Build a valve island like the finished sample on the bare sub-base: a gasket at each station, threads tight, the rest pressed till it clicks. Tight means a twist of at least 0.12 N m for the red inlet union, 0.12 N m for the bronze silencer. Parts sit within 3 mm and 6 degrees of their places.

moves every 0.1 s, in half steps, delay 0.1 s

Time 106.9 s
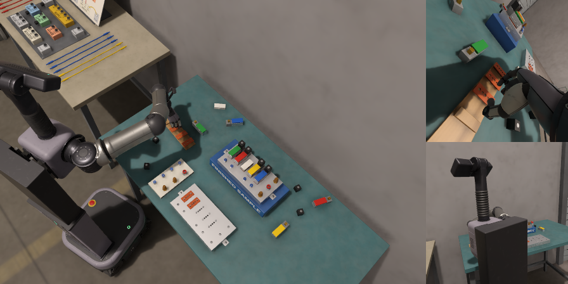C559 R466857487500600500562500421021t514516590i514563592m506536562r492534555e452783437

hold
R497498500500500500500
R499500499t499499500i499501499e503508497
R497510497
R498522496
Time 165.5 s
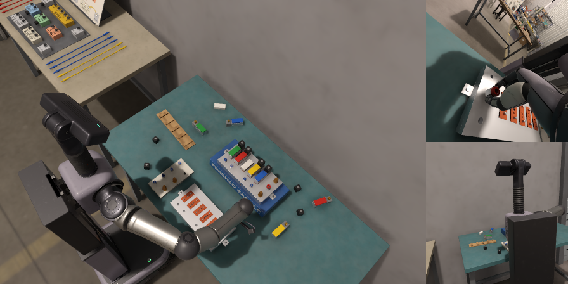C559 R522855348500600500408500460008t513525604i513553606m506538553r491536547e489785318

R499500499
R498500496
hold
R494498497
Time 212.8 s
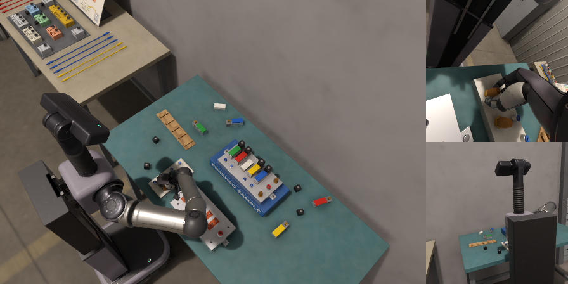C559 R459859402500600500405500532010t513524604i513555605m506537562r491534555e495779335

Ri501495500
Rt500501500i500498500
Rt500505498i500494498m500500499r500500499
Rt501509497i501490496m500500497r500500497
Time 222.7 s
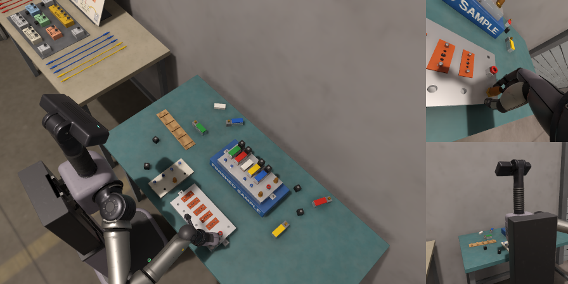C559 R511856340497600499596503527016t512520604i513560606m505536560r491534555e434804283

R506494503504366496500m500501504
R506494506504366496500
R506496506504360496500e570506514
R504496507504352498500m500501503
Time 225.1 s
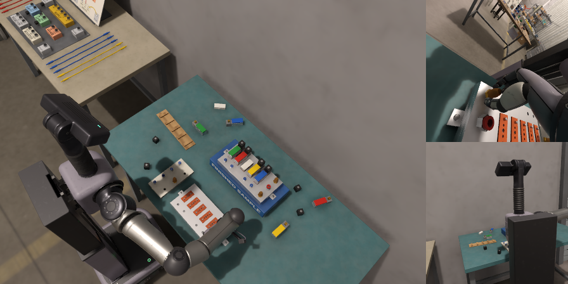C559 R512856340500600500407500462011t512522604i513555606m505536563r491534556e481787306

R499496504t500504500i500494500
R499496504500508500500i500498499
R500496503500530500500t500504500i500499499
R500498503500562500500t500502499i501494498
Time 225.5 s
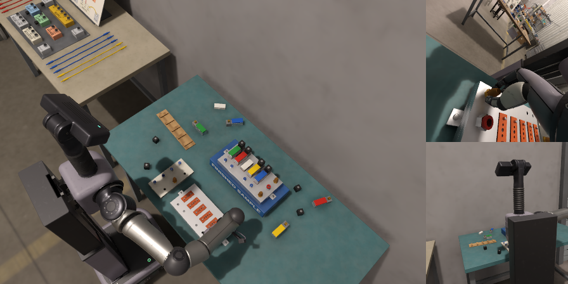C559 R512855340500600500406500466008t513525605i513553606m505536563r491534556e481787306

R499498501499598499500t501508497i502486496m500500498r500500498
R497498500500628500500t501514495i503480493m500500497
R499498501500646500500t502517494i504479492r500500497
R501498501500654500500i503481493m500500497
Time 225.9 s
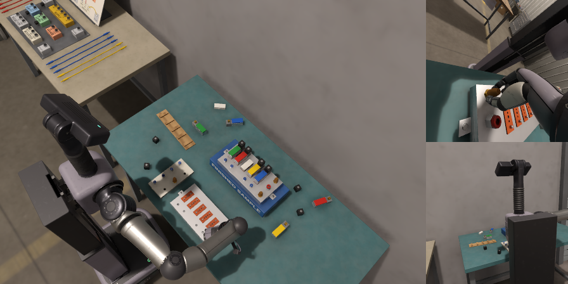C559 R512855340500600500402500521005t512526604i513551605m505537560r491534554e476790301

R501498501500658500500m500500497r500500498
R501498501501658501500t503517494r500500498e395548430
R500498500501660501500m500500497r500500498
R500498500501660501500
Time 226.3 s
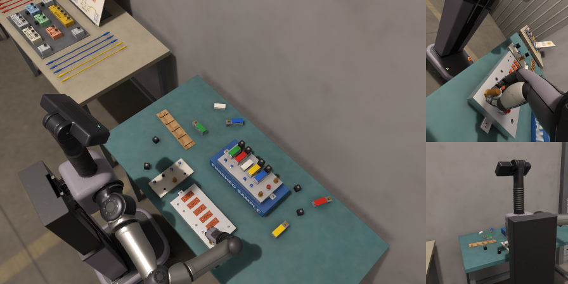C559 R512855340500600500440501580005t512526604i513551605m505537558r491534551e466795294

R500498500500660500500m500500497r500501498
R500498500501656499500
R500498500501650499500
R497498500501644499500m500501498r500501498e410490478
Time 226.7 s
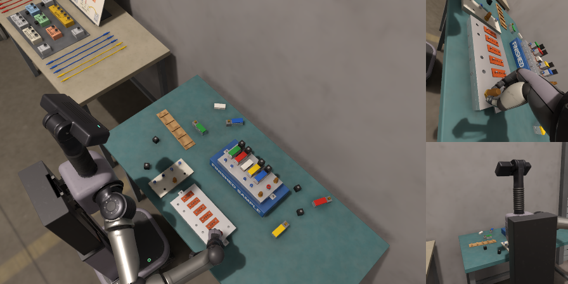C559 R512855340499600499528501596005t512526604i513551605m505537554r491535549e444800284

R497498500501638499500e428496486
R496500502501632499500
R496500502501632499500
R497500503500636497500e494538506
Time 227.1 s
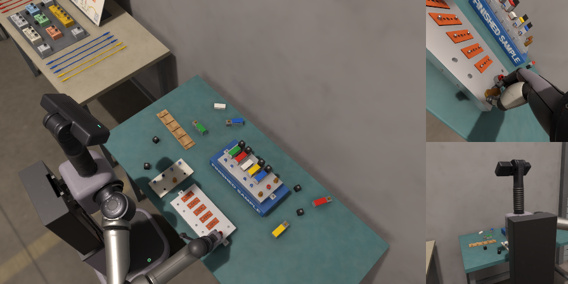C559 R512856340498600499579502562006t512527604i513551606m505538553r491535548e436799283

R497498503500646497500
R499498501498652496500t505516495r500501499
R499498501498658496500
R497500503498660496500
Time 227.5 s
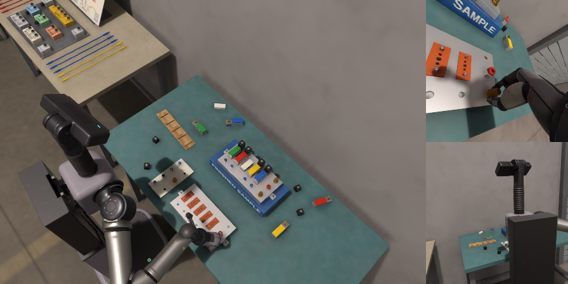C559 R512856340498600501600502493005t511527604i513552606m505538553r491536547e438805284

R499500504497660497500
R497500503496660499500
R499498501494648500500
R499498501492628500500
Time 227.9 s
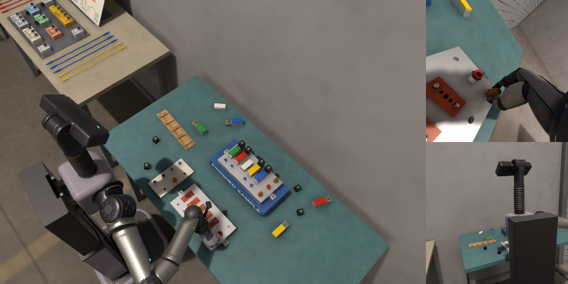C559 R512856340499600503562503422005t511528604i513552606m505538553r491536547e459802290

R499496501492596500500
R499496501494560500500
hold
hold
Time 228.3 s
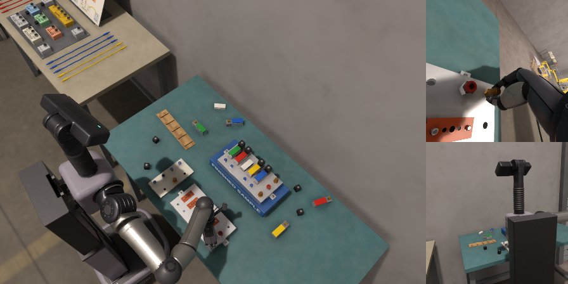C559 R512856340500600500516500401005t512527604i513552606m505538553r491536547e475790300

hold
R500498503
hold
R500498503500496500500t502509497i501489496
R500498503500492500500t500501500i500499500
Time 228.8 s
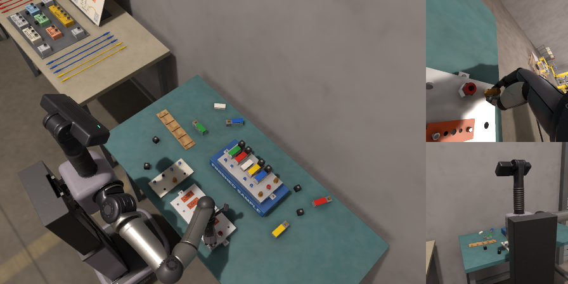C559 R512855340500600500514500401005t513527604i513552606m505538553r491536547e475789301

R500498503500478500500t500499500i500501500
R500498503500458500500t500497500i500502500
R499500501500428500500t500496500i500503500
R499502501500396500500t500494500i500506499m500500502r500499502
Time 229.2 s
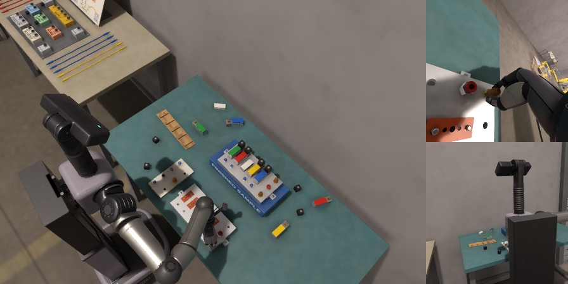C559 R512855340500600501526501404009t512525604i513555606m505538553r491536547e472793298

R497500503500370500500t500496500m500498503r500498505
R497498500499356499500i500503499m500499506r500498505
R499494499498348496500m500499506r500498505
R498494496497346494500i500499500m500500505r500499504
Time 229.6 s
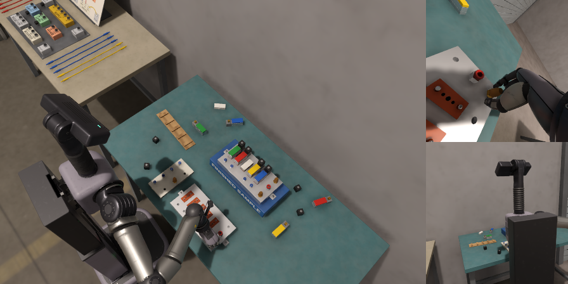C559 R512856341498600502573503432015t512521604i513560605m505536556r491534551e458804290

R498494496497344494500m500500504r500500503
R498496496498346496500m500500502r500500502e400476474
R500496497501350496500m500500502
R504496498504358496500
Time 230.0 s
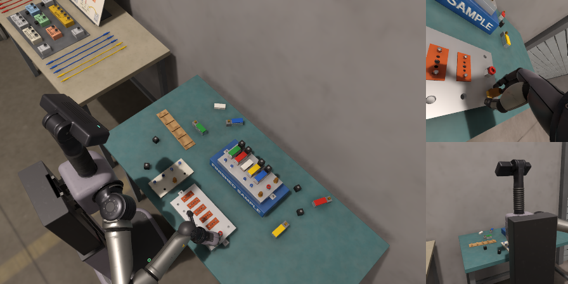C559 R511856340497600500600503506015t512520604i513559605m506536561r491534555e437806284

R506496500504364496500
R507496501504366496500m499501501
R506496503504364496500
R504496504504356496500
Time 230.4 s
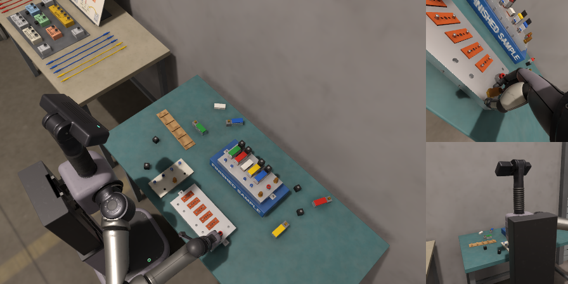C559 R511856340498600499564502577015t512520604i513559605m505536562r491533555e438799283

R503494506506350497500m500501501
R502494507504346498500
R500494506504344498500
R500496506503342500500
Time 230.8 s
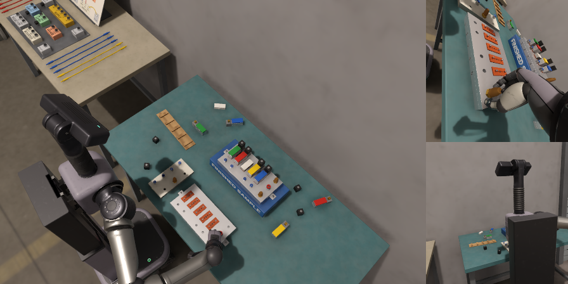C559 R512856340499600499493501600015t512520604i513559605m505537562r491533555e454798287

R500496503503342500500
R500496503500342500500m500499500
R500496503500344500500
R500496503500344500500
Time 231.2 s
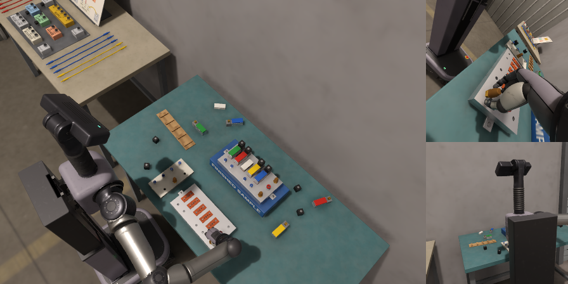C559 R512856340500600500422500563015t512520604i513559605m505537563r491533555e471792297

R500496503500344500500
R499498501499360501500
R499498501499382501500
R499498501499418501500
